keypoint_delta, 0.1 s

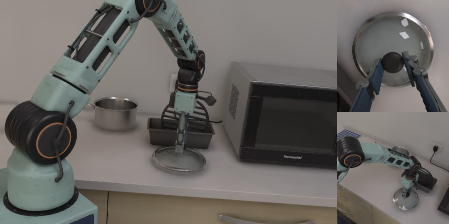R 85 464 1099, -1 100 0, -18 0 -98, 39. Camera 537, 3 31 95, 100 -9 0

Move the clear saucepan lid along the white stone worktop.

R500513500507500521499500480
